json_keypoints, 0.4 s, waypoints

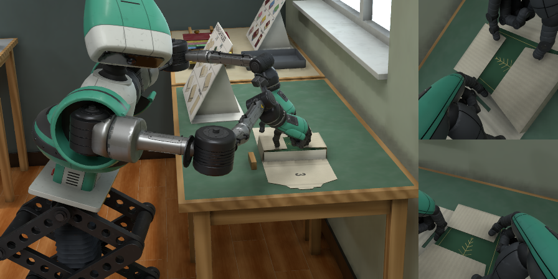R 580 182 49, -7 50 -86, 99 14 0, 47, tips 15 5 123, 15 90 124, 6 44 74, -10 40 66, -21 39 60. L 535 301 36, -28 6 -96, -93 24 28, 47, tips 15 -4 124, 15 -89 124, 6 -44 74, -10 -40 66, -21 -39 60. Base. Camera 500 -1733 760, -8 94 -34, 100 7 -4
{"right": {"points": [588.6, 121.8, 152.3, 546.9, 177.6, 48.9, 613.3, 186.8, 48.8], "thumb": [14.7, 5.0, 123.3], "index": [15.2, 90.2, 124.5], "middle": [6.2, 43.7, 74.3], "ring": [-10.4, 39.8, 66.5], "little": [-21.5, 39.0, 60.1]}, "left": {"points": [568.2, 293.7, 151.1, 503.8, 308.9, 45.5, 566.4, 293.0, 26.5], "thumb": [15.0, -3.9, 124.1], "index": [14.8, -89.1, 124.4], "middle": [6.2, -43.6, 74.3], "ring": [-9.8, -40.2, 65.9], "little": [-21.5, -39.2, 59.6]}, "base": [0.0, 0.0, 0.000]}

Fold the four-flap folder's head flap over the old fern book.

{"right": {"points": [590.1, 108.9, 150.9, 549.3, 165.1, 47.5, 615.7, 173.3, 47.4], "thumb": [12.7, 5.0, 124.3], "index": [14.9, 89.2, 124.5], "middle": [6.9, 43.7, 74.5], "ring": [-10.5, 39.9, 66.5], "little": [-21.2, 39.0, 60.5]}, "left": {"points": [572.5, 281.5, 150.8, 508.0, 297.9, 45.3, 571.0, 280.7, 26.0], "thumb": [15.7, -4.5, 123.3], "index": [16.0, -91.1, 125.4], "middle": [6.4, -43.5, 74.9], "ring": [-9.8, -40.3, 66.6], "little": [-21.2, -39.1, 60.1]}, "base": [0.1, 0.0, 0.000]}
